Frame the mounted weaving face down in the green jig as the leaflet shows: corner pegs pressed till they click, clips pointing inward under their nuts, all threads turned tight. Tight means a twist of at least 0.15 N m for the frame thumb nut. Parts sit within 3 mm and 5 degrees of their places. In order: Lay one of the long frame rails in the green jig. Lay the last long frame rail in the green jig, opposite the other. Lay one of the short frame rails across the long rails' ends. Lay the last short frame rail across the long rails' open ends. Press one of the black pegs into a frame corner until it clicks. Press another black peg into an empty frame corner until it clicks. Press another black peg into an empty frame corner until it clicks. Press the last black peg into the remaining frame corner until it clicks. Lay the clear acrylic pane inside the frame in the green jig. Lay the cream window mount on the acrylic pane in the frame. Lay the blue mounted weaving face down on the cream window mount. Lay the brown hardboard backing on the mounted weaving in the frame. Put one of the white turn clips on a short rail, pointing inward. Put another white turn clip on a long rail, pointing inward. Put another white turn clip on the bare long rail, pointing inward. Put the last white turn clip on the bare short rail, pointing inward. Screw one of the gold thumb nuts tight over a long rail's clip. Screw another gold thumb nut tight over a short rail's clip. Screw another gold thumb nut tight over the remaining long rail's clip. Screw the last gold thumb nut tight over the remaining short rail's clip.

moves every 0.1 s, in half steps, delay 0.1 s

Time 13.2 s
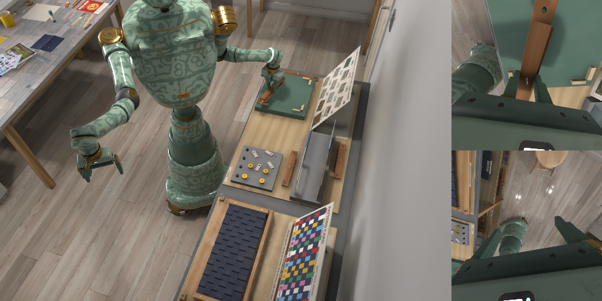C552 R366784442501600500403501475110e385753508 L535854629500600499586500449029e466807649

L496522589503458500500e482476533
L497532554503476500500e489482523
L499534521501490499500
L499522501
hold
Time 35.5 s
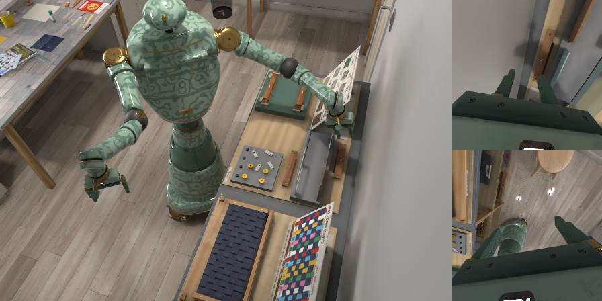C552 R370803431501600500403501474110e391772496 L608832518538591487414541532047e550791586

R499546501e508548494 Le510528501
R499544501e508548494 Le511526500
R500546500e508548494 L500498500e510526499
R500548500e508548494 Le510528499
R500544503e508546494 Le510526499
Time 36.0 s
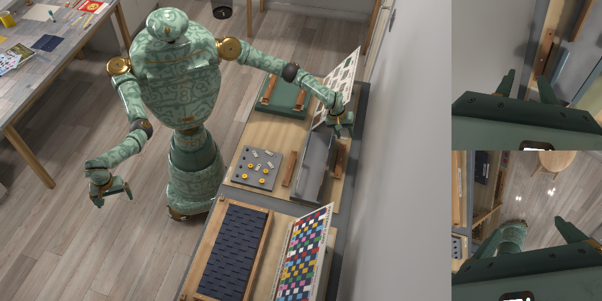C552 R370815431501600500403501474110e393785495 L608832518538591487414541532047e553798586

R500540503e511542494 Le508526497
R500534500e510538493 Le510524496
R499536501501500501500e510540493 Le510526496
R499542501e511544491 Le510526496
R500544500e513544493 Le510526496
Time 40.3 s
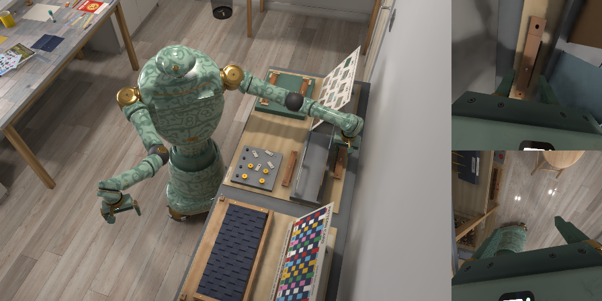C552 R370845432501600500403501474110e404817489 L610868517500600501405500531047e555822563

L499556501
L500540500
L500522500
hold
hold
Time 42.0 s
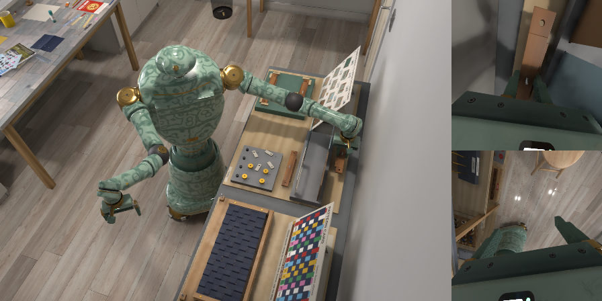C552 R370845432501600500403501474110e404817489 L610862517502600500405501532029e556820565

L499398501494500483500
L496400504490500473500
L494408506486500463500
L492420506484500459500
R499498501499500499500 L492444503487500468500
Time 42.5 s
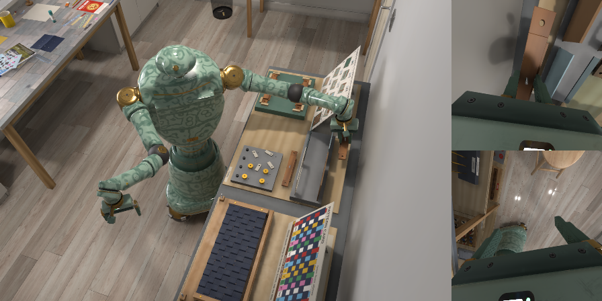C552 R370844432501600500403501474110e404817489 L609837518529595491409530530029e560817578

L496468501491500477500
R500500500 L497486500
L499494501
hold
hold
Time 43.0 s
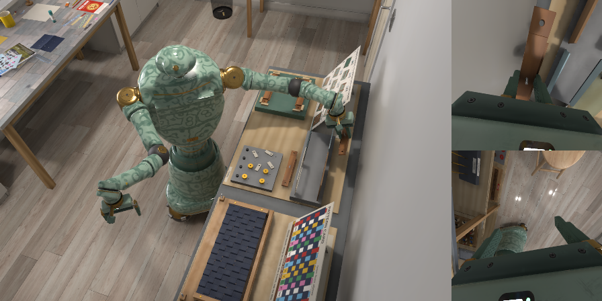C552 R370845432501600500403501474110e403817489 L608833518538592487413540529029e560816583

hold
hold
L499498501
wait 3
R499496501
R499492501
R499488501e494492500 L499500501e497500503
R500486500e492488503 Le496496504
R499482501e490484504 Le496492504
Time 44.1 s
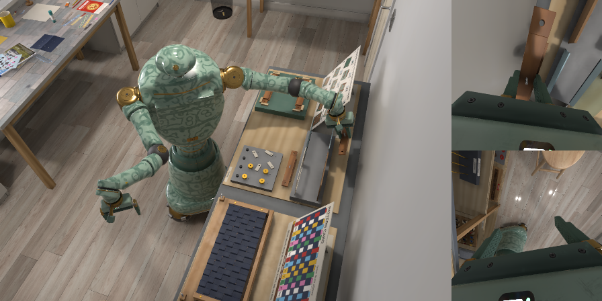C552 R370842432501600500403501474110e403815489 L608833518538592487413540529029e560816583

R499478501e490480504 Le496490504
R499474501e490478504 Le494488506
R499472501e489474506 Le494486506
R499470501e487470507 L499500501e492484506
R499464501e487466507 Le492482506
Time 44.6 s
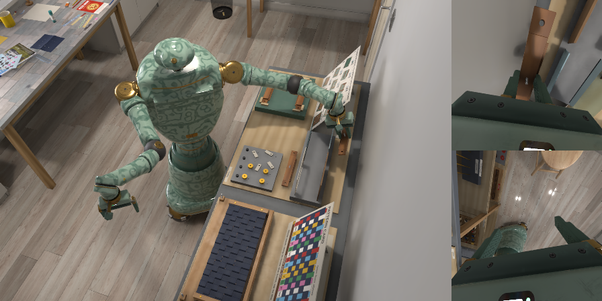C552 R370836432501600500403501474110e400809491 L608833518538592487413540529029e558812584

R499462501e486464509 Le490480507
R499462501e486464509 Le490480507
R500458500e486460509 Le490478507
R500456500e486460509 L497500500e490478507
R499456501e487458507 Le490476507
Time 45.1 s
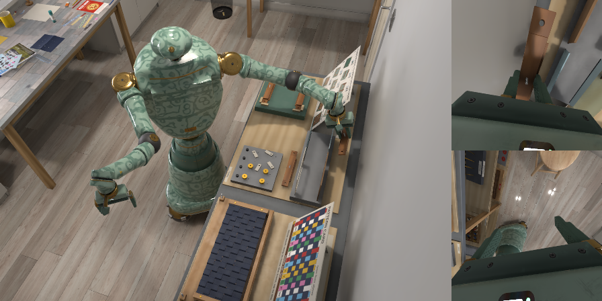C552 R370825432501600500403501474110e396798492 L608833518538592487413540529029e556806586

R499454501e487458507 Le490476504
R500452500e487456507 Le490476504
R500452500e489456506 Le490476504
R499458501e489460506 Le490476504
R499462501e487464507 Le490476504
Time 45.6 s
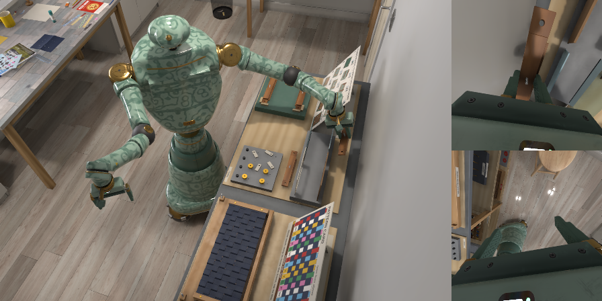C552 R370813432501600500403501474110e393787494 L608833518538592487413540529029e553800586

R500462500e487462507 Le489476503
R499460501e487460507 Le489474503
R499458501e486458506 L499498501e489472503
R499458501e486460506 Le490472501
R500460500e487460504 Le489474500
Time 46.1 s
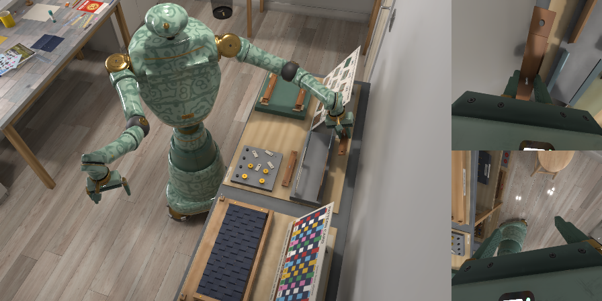C552 R370803432501600500403501474110e389776495 L608833518538592487413540529029e551793586

R500460500e489460506 Le489474500
R500460500e489460506 Le489472500
R499462501e489462506 Le490470499
R499464501e489464506 L499496501e490470499
R500466500e489464506 Le489472497
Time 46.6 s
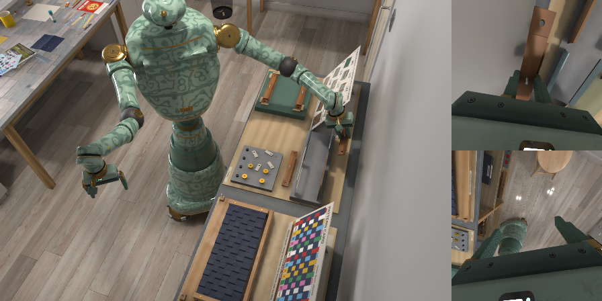C552 R370793432501600500403501474110e386765496 L608833518538592487413540529029e548786586

R500470500e490468504 Le490472496
R499474501e493472504 Le492478497
R499476501e494476503 Le494482497
R500480500e496480501 Le496486499
R500484500e497482500 L500496500e496488499
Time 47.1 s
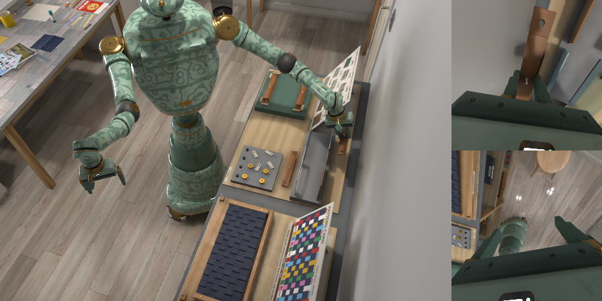C552 R370786432501600500403501474110e384758497 L608833518538592487413540529029e546780584

R499486501e499486501 Le496490499
R499490501e499490501
L497496500
hold
hold
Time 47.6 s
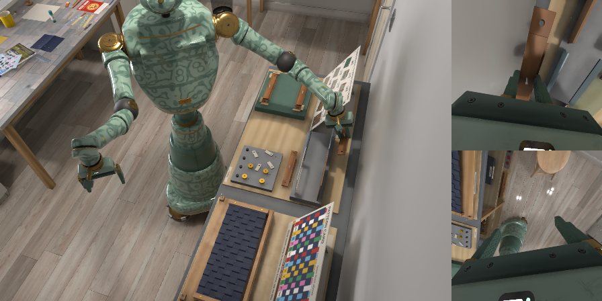C552 R370785432501600500403501474110e384756497 L608833518538592487413540529029e545778584

hold
L497482506499498501500
L489468514497490503500
L468472541492470511500
L444484568486450520500
L428496586484438524500
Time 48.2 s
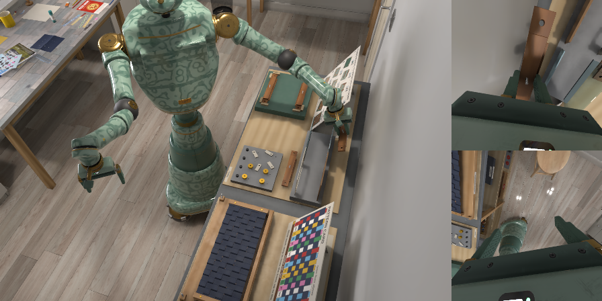C552 R370785431501600500403501474110e384756497 L603828523535593488408537514029e547779595

L424500591486432528500
L422502592489430528500
L422502592490428527500e499478592
L422502598494428525500e489484591
L422504603496428524500e476492592
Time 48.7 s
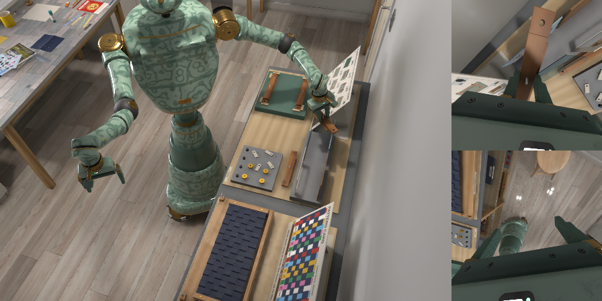C552 R370785432501600500403501474110e384756497 L583829546520598493413514453029e547775621

L427508610497430523500e461504593
L434510618500436520500e446514593
L445516623503444517500e435516593
L455520627503452514500e424514591
L466524630503464511500e415514585
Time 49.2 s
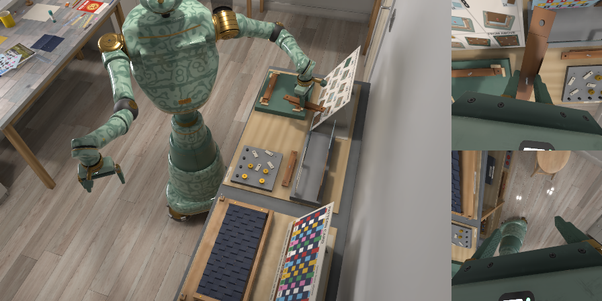C552 R370785432501600500403501474110e384756497 L566831575506600497450501413029e532778646

L476526632503474508500e411512575
L486530630503482506500e410512562
L496532629503488503500e411512550
L502534629e407530528
L506536630e411536513
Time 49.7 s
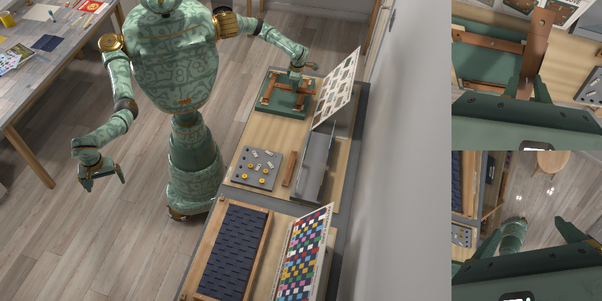C552 R370785432501600500403501474110e384756497 L562839608500600499467499406029e508783660

L505538632e425526510
L505536632e442512510
L506536630e458506509
L506538627e470504504
L506546616e483508497
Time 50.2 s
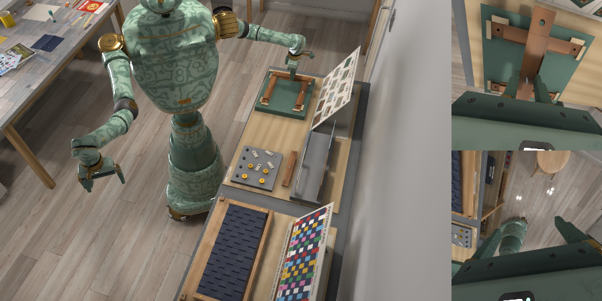C552 R370785432501600500403501474110e384756497 L564848642500600499467499406029e494787662

L503554599e493514490
L502554561
L500546525
L499526504
hold
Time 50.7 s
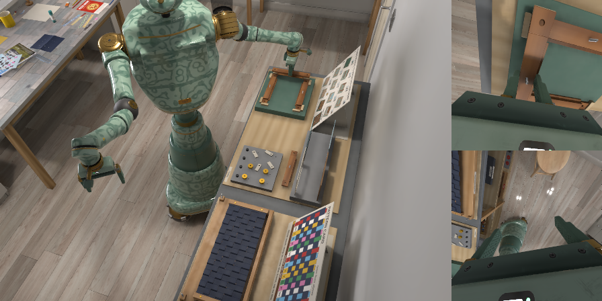C552 R370784432501600500403501474110e384756497 L565861659500600500467500406029e494790660

hold
hold
hold
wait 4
L500508497499500496500
L503516494497500492500
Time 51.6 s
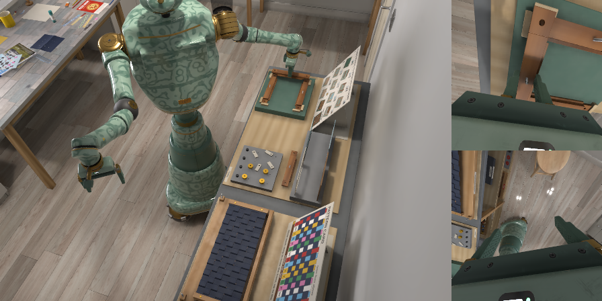C552 R370784432501600500403501474110e384756497 L565861659501600500467500406029e493791659

L501516496
L500512500
L497510500
L497508500
L497508500501500504500
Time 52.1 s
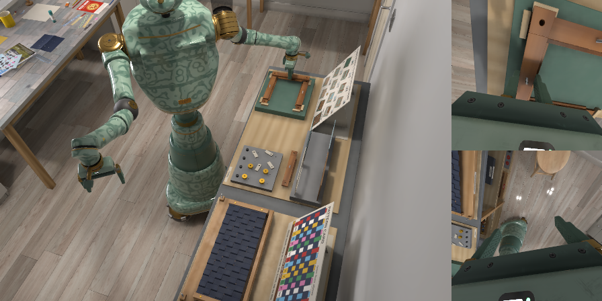C552 R370784432501600500403501474110e384756497 L565865658504600499467500406029e492792658

L500510500503500508500
L503508503
L504504504
L504504504499500496500
L503506503497500492500
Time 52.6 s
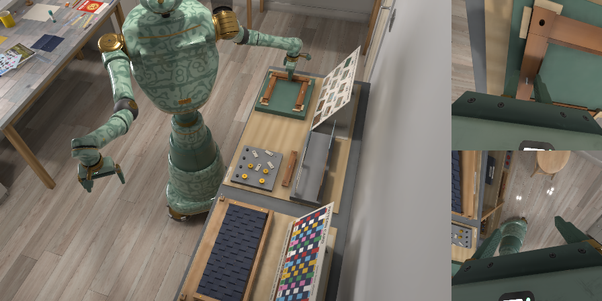C552 R370785432501600500403501474110e384756497 L566867658501600500467500406029e495793657

L500502503499500493500
L497502503
L497504503501500501500
L499506501501500504500
L501506499501500504500
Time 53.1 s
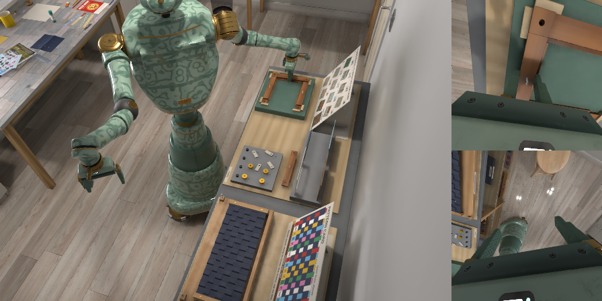C552 R370785432501600500403501474110e384756497 L565868659503600499467500406029e494793657

L501506499501500504500
L501504499
hold
hold
L500500500500500500500
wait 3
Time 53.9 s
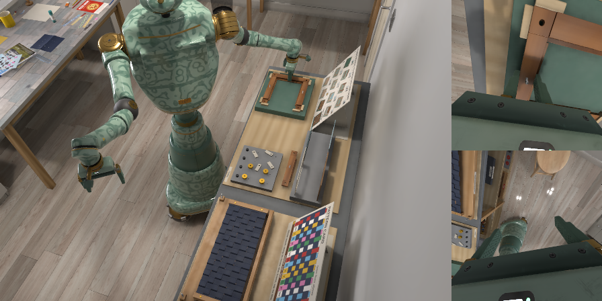C552 R370785432501600500403501474110e384756497 L565869659501600500467501406029e495793657

L500500500500500500515
hold
hold
hold
L500494500
L500478500
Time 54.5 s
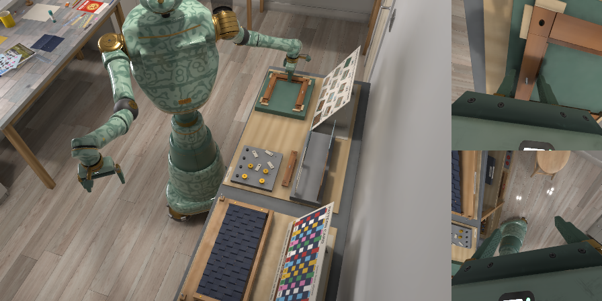C552 R370784432501600500403501474110e384756497 L566868658500600500467501406044e495793657

L499460490499502501500
L497442466499510501500
L494440438500520500500
L488462404500530500500
L486482381499536501500e506512489
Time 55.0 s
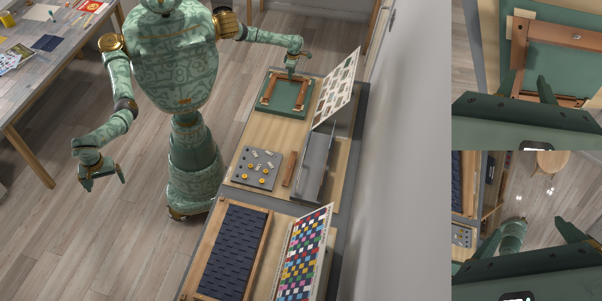C552 R370784432501600500403501474110e384756497 L564856646501600501455501411044e494789660

L487490371499538501500e517518480
L488490370499538501500e525516477
L487492369499540501500e537514474
L486492373499538501500e541514470
L486490373499538499500e548516463
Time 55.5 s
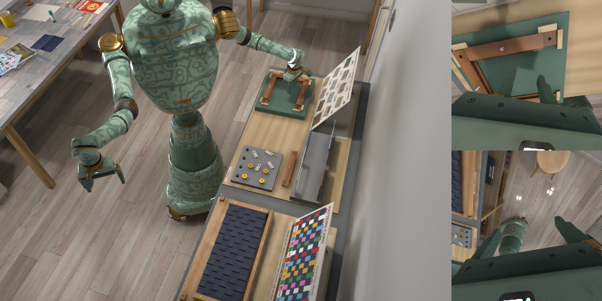C552 R370785432501600500403501474110e384756497 L560854613500600500427500431044e501794654

L487488371499538499503e554516457
L486490373499538501500e559514449
L486490373499540501500e564514439
L487490374499540501500e562512432
L487490374499538501500e559512424
